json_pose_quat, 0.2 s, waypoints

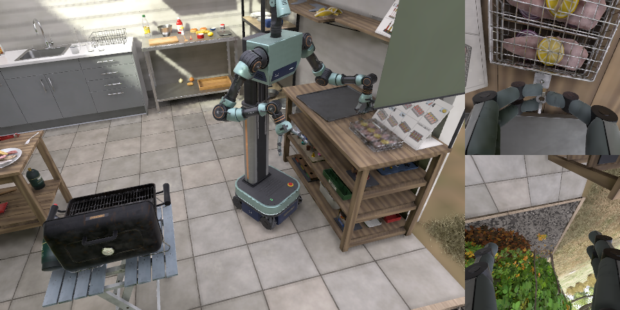R 429 -298 961, 57 0 -82, 46 83 32, 126, tips 0 -75 146, 12 74 147, -12 74 147. L 471 415 886, 0 0 -100, -41 -91 0, 4, tips 0 12 129, 12 -7 130, -12 -10 131. Base. Camera 1194 -1398 1870, -61 54 -58, 69 72 -6
{"right": {"position": [0.429, -0.298, 0.961], "rotation": [0.287, 0.279, 0.912, 0.089], "gripper": 0.126, "thumb": [0.000, -0.075, 0.146], "index": [0.012, 0.074, 0.147], "middle": [-0.012, 0.074, 0.147]}, "left": {"position": [0.471, 0.415, 0.886], "rotation": [0.000, -0.978, 0.208, 0.002], "gripper": 0.004, "thumb": [0.000, 0.012, 0.129], "index": [0.012, -0.007, 0.130], "middle": [-0.012, -0.010, 0.131]}, "base": [0.000, 0.000, 0.000]}

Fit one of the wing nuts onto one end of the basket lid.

{"right": {"rotation": [0.286, 0.278, 0.913, 0.089]}, "left": {"position": [0.471, 0.415, 0.857], "rotation": [0.001, -0.978, 0.206, 0.002], "gripper": 0.000, "thumb": [0.000, 0.000, 0.122], "index": [0.012, 0.001, 0.125], "middle": [-0.012, 0.002, 0.123]}, "base": [-0.001, 0.001, 0.000]}
